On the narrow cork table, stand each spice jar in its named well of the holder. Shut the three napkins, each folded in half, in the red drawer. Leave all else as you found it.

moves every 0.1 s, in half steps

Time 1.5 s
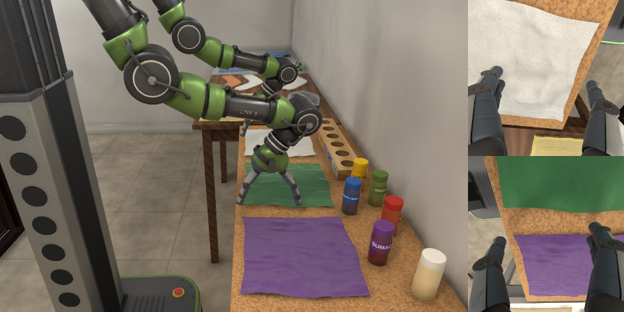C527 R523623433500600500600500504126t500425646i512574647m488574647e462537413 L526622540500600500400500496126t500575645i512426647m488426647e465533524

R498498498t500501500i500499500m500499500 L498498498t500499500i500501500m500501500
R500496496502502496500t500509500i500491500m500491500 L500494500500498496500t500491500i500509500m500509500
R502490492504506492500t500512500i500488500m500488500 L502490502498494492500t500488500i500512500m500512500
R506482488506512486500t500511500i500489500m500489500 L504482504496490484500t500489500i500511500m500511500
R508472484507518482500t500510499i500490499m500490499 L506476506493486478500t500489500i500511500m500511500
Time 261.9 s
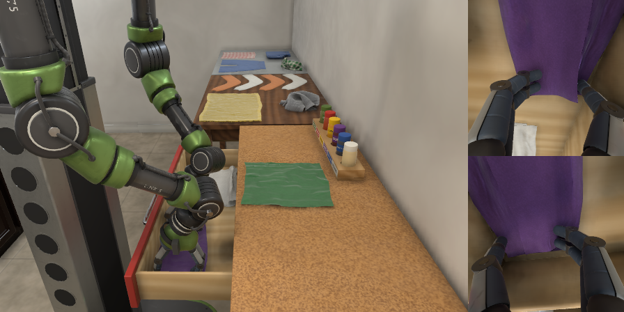C527 R469661407502600500600498498075t500427646i512519647m488519647e430546375 L467661452502600500400502502055t500557645i512485646m488485647e439544495

Ri500497501m500497501
Ri500497501m500497501
Ri500496500m500497501
Ri500495500m500496500
Ri500495499m500495500
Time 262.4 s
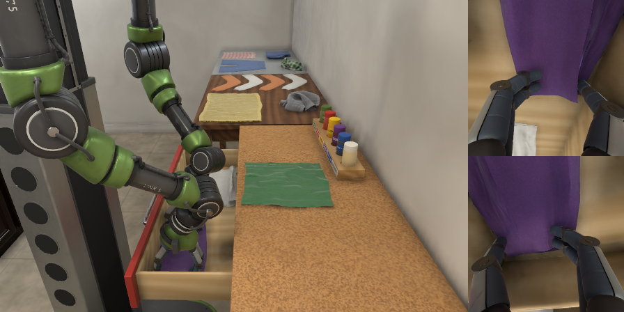C527 R469661407503600500600497498071t500427646i512514648m488515648e430546375 L467661452502600500400502502055t500557645i512485646m488485647e439544495

Ri500495499
Ri500495499m500495500
Rm500495499
hold
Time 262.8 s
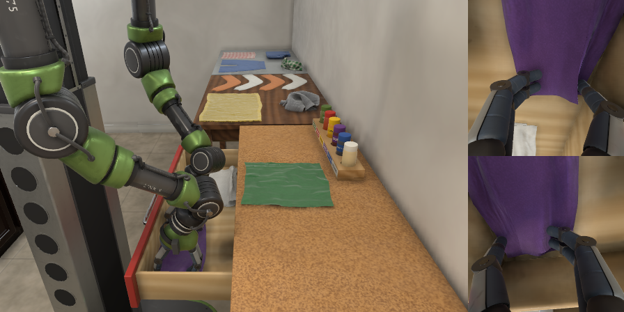C527 R469661407503600500600497498066t500427646i512509647m488510647e430546375 L467661452502600500400502502055t500557645i512485646m488485647e439544495

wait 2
R498500501 L498498501
R498496501 L498496501
R498490501 L498490501
R500484500 L498484501
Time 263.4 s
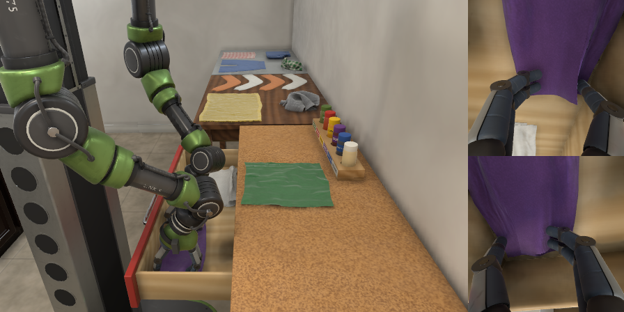C527 R469661407502600500600498498065t500427646i512509647m488509647e430546375 L467661452502600500400502502055t500557645i512485646m488485647e439544495

R500476500 L498476501
R500472500 L500470500
R502466499 L502466499
R504464499 L504464501
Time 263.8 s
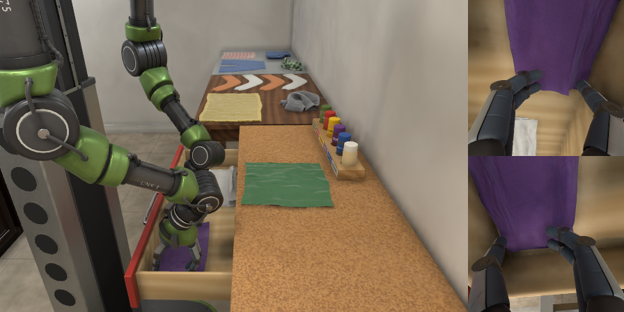C527 R469656407502600500600498498065t500427646i512509647m488508647e427546373 L467656452502600500400502502055t500557645i512485646m488485647e437544497

R508466500 L508468500
R513472501 L512472499
R510482499 L510482499
hold
